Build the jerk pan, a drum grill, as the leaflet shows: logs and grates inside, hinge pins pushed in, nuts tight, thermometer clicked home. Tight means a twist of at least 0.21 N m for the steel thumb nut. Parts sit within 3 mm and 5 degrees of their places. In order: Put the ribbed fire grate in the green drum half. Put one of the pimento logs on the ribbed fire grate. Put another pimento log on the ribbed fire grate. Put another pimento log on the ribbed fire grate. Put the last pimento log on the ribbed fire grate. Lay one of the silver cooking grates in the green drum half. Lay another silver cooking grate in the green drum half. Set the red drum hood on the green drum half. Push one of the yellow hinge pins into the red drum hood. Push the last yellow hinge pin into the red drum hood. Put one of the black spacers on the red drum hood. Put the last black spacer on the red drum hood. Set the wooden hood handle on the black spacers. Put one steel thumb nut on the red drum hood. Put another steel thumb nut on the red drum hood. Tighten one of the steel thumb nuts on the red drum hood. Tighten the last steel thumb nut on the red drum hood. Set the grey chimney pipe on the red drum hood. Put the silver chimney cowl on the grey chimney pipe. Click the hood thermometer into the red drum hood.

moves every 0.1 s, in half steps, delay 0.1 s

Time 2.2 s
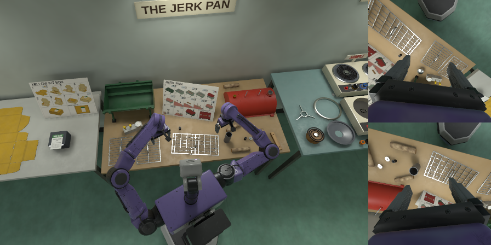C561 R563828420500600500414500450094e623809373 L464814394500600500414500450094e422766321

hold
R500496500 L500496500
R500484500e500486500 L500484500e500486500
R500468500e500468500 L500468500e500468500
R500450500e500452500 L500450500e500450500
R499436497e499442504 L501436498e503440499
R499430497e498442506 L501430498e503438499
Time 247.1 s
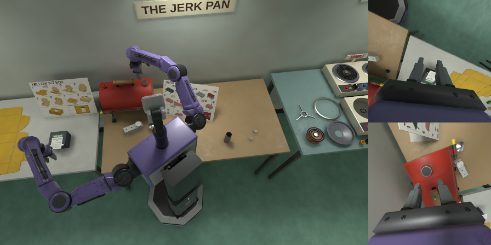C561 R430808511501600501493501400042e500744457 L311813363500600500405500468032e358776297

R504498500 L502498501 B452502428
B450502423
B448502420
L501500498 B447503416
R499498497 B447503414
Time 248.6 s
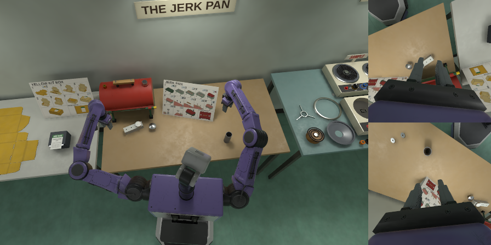C561 R571807441501600500427501431042e585744357 L383813414500600500408500540032e373776333

R496502505 L495502502 B495500489
R494502504 L496502500 B503500490
B511500483
R500502504 B520500470
R507504505 L506500507 B528499456
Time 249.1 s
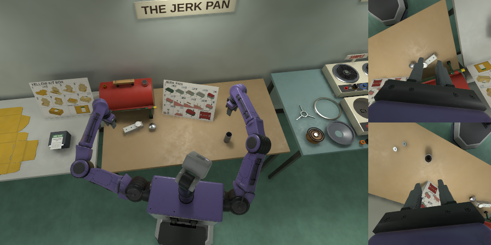C561 R576807438502600500424502435042e588744356 L388813418500600500410500544032e375776341

L508500507 B537498445
R509504504 B543497435
L507500505 B549497429
B554496423
R503500499 B559495418
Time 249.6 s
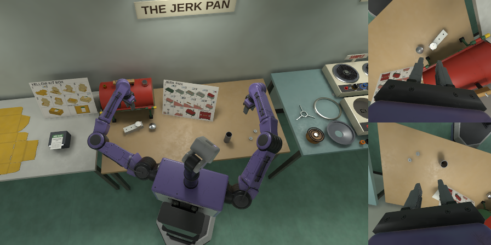C561 R610807440502600500413501451042e606744357 L421813459500600500421500561032e394776388

L504500501 B561495414
B562494413
R505502498 B562494414
B560494416
B557495423
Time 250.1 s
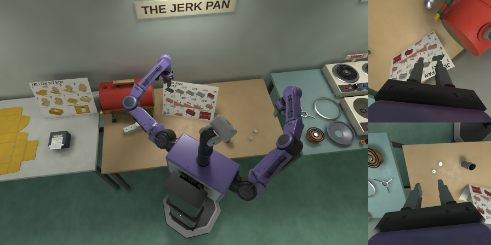C561 R658808431501600499402501479042e629744352 L483813505500600500443500582032e437775445

B553496429
B549496436
R496498499 L497498497 B542497443
L497498497 B535497453
R496498499 B526498466
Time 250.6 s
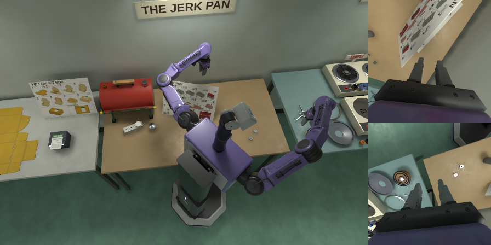C561 R693808414501600499400501502042e646744345 L541813527500600500463500593032e479775478

L493496497 B518498477
R491496501 L490498498 B509499490
R490496503 L487498499
hold
hold
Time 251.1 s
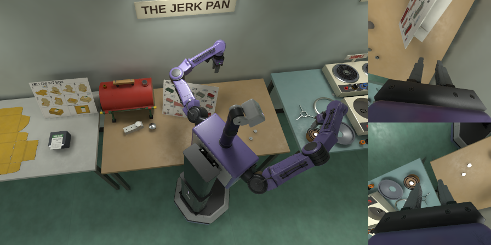C561 R701808410501600499400501508042e649744344 L554813530500600500468500595032e487776483

R503500499
hold
hold
L500500500
hold
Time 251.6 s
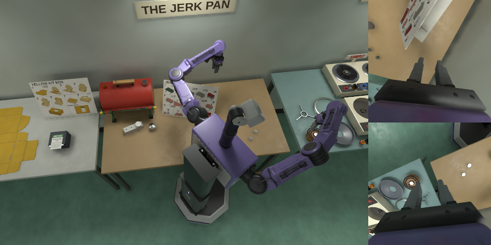C561 R701808409501600499400501508042e649744344 L555813530500600500469500595032e487776483

R498498499
hold
hold
L517508494500496500500 B500500500
L536520486500488500512
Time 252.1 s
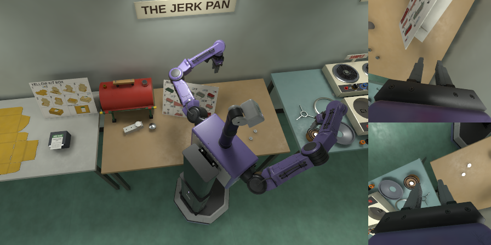C561 R701807409501600499400501508042e649744344 L555813530500600500469500595032e487776483

L566536475500480500500
L591550466500472500500
L612560459500466500500
L620566453500462500500
L622570448500460500500
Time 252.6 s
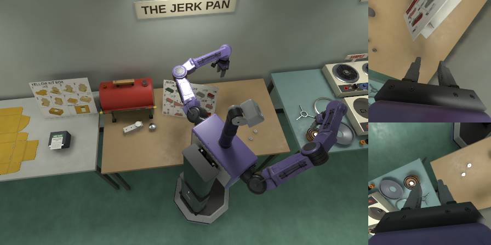C561 R701807409501600499400501508042e649744344 L570821524499600500454500589044e497771487

L622570443501460498500e588482518
L620570438501462498500
L618568433501462498500
L615568428501462498500
L611568422501460498500e597496500
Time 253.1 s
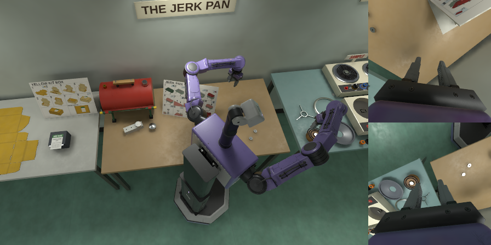C561 R701807409501600499400501508042e649744344 L593835513499600500432499573044e516767489

L606568413501460498500e597502496
L601568409499460497500
L597568403499460497500
L592568399499460497500
L586568394501460498500e598510475
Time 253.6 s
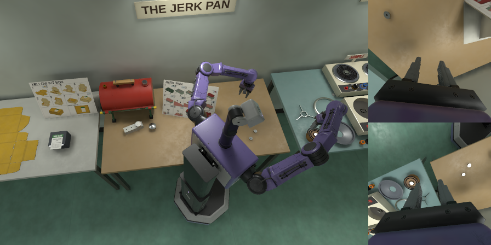C561 R701807409501600499400501508042e649744344 L613848495499600500415499552044e536767487

L581568390501460498500e596518472
L576568386501460498500
L571566382501462498500
L566566380501462498500e590520454
L559570379500460500500
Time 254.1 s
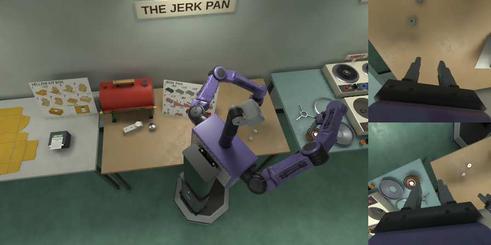C561 R701807409501600499400501508042e649744344 L629862473499600500404499527044e556770479

L555578384498458499500
L549586395498458499500
L537588418499464497500e566546449
L524582447501470498500e548550461
L513570473e527546476
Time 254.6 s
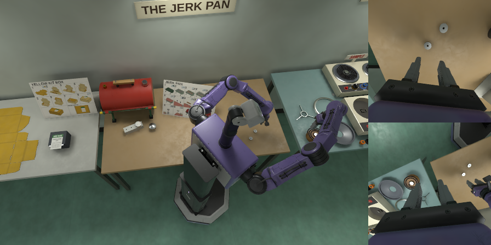C561 R701807409501600499400501508042e649744344 L638878452499600500400499501044e571778468

L504554489
L501534498
hold
hold
hold
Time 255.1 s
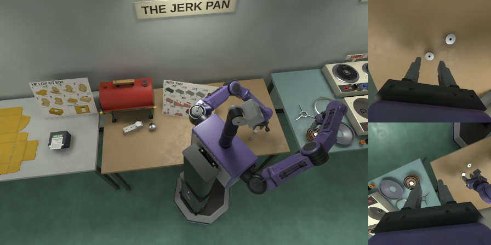C561 R701807409501600499400501508042e649744344 L639887450500600500400500495044e573783466

L500500500
hold
L500510500
L500528500
L500550500
L500564500
L501564498
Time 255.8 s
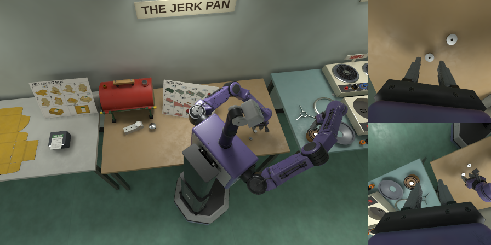C561 R701807409501600499400501508042e649744344 L639892450500600500400500495044e574787465

L501554498e505542487
L500538500e501530492
Le499520497
L500508500
hold
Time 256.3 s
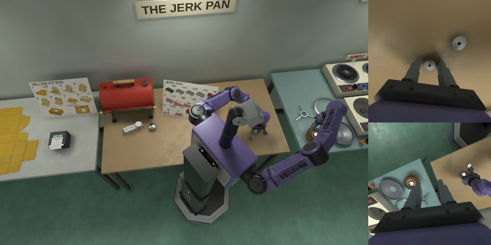C561 R701807409501600499400501508042e649744344 L639900450500600500400500495044e575794463

hold
R500500500
L500500500500500500460
L500500500500500500460
L500500500500500500467
hold
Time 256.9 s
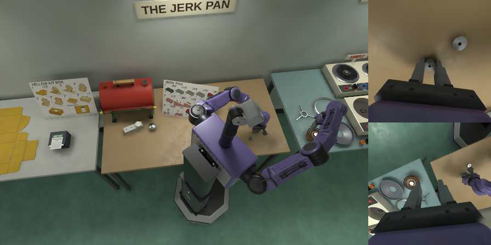C561 R701807409501600499400501508042e649744344 L639901450500600500400500495027e575794463

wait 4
R484508491500494500500 L500482500
R466520482500486500503 L497460501
R441538465500472500500 L486428514
R418554452500462500500 L470408527e465424544
R399564444500454500500 L450396544e441416560
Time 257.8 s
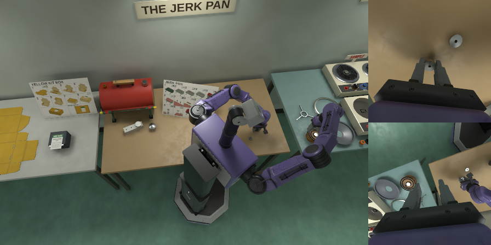C561 R694812405501600499400501497045e648740337 L638892452500600500400500495027e573786466

R387572444500450500500 L433398559
R384576447499448502500 L422404570
R382580450499448502500e504496437 L415410578
R382582457499448502500 L412414579
R382586467501448503500 L411418583e387448550
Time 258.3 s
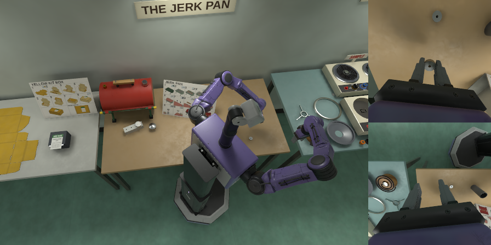C561 R671828395502600500407501462045e648736323 L624873465501600500400501495027e556770479

R385588486501448503500 L411420583
R387590506499448502500 L408422584
R395592531499448502500 L408422584e379468527
R400594550499448502500 L408422584e375476521
R411592570499448502500 L408422584e376486515
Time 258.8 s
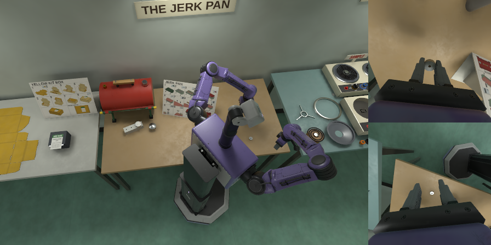C561 R649846397501600500427500432045e650740330 L606857481501600500400501495027e532762486

R421588585502448501500 L408422584
R429586596502448501500 L408422584
R436582606502448501500e494582616 L408422584499502502500
R444580613502448501500 L407422586
R449580615502448501500 L407426586e400524490
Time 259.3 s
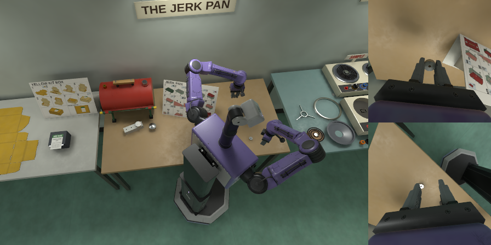C561 R635863415500600499456500410045e650753353 L589841498501600500400501496027e509761487

R457584608502448501500 L405430587
R463590597502450501500 L404434589
R473588571500456500500 L401438592
R484582545503466499500 L401444592
R495566524503478499500 L401452590
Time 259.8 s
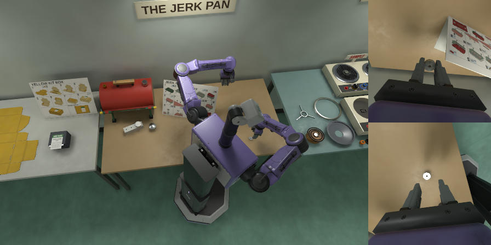C561 R628880433500600499487499401045e645773370 L570828516501600500400501496027e492768484

R501552509 L405462585
R503532503 L420472571
L440482553
R502506501500500500500 L463492533
L481496516
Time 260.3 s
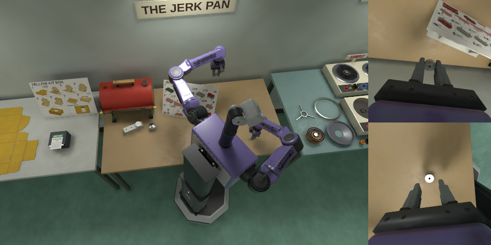C561 R628887434500600500492500400045e644778372 L556823529500600500400500496027e486773482

hold
hold
hold
R501518498e503518499
R501538498
R501560498
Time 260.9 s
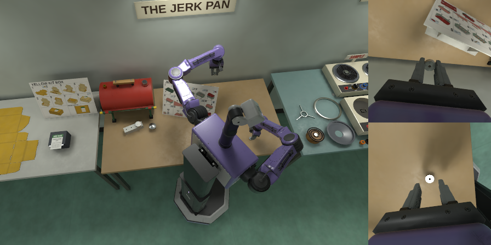C561 R628888434500600500492500400045e644780372 L555823530500600500400500496027e486773482

R503568499
R503560499
R503548499
R500528500
R498514499
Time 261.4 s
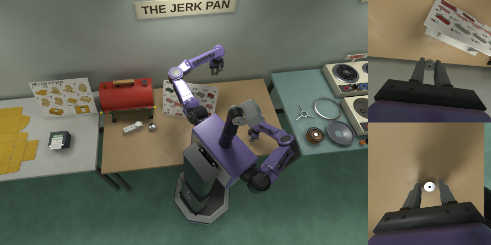C561 R629900434500600500492500400045e642789373 L555823530500600500400500496027e486773482

hold
hold
hold
R501500498500500500460
R501500498500500500460
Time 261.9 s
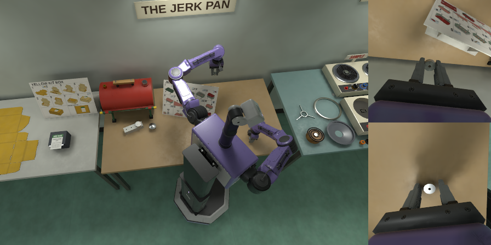C561 R628901434500600500492500400033e642789373 L555823530500600500400500496027e486773482

R500500500500500500466
hold
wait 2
R500482500
R501460498
R503426499e516446487
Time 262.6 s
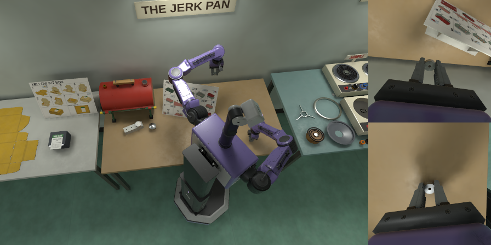C561 R628899434500600500492500400025e642787373 L555823530500600500400500496027e486773482

R500398500e519426480
R500376500e519414475
R500366500e516410470
R498366499e513414468
R498372499
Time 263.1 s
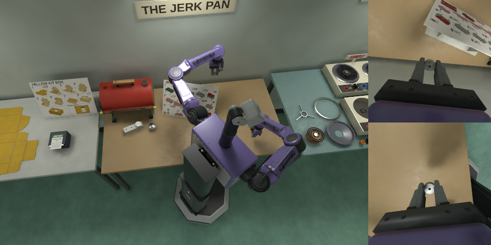C561 R629876434500600500492500400025e646771368 L555823530500600500400500496027e486773482

R501396498 L500500500
R500422500
R500454500
hold
hold
